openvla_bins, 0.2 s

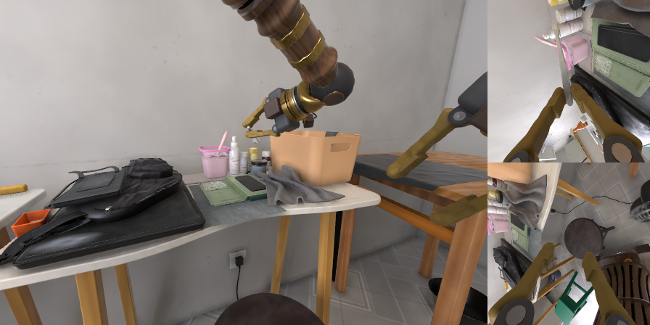R 213 30 233, -22 67 71, 31 74 -60, 50. L 17 -85 499, -67 26 70, 22 96 -14, 9. Camera 204, -1 -98 -22

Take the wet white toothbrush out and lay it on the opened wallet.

128 128 128 128 128 128 127 129 135 127 135 122 102 1
